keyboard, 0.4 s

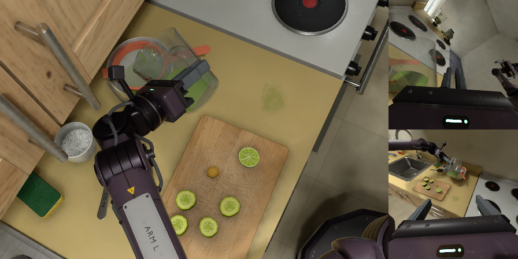R 348 646 416, -86 50 6, 0 -11 99, 110. L -57 759 423, 68 19 71, 61 -69 -40, 9. Camera 1011, -8 93 36, 100 9 0

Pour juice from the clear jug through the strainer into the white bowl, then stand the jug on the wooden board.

L> x9
